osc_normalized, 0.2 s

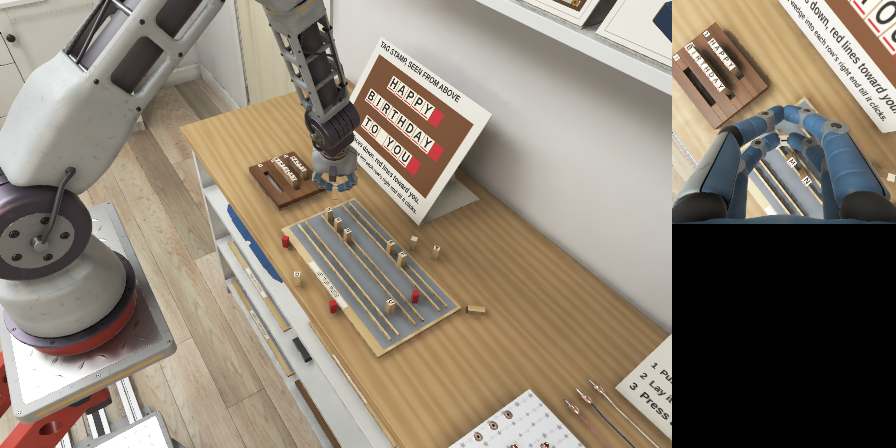R 755 160 111, 26 34 -90, 79 -61 0, 0, tips 18 -5 146, 18 6 145, -18 11 147, -18 -12 146. Base. Camera 294 -554 834, 38 59 -72, 85 -53 1

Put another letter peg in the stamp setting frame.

[-0.125, 0.319, -0.009, -0.004, -0.009, 0.238, 0.99, 0.000, 0.000, 0.000, 0.000, 0.000, 0.000, 0.000, 0.000, 0.000, 0.000, 0.000, 0.000, 0.000, 0.000, 0.000]
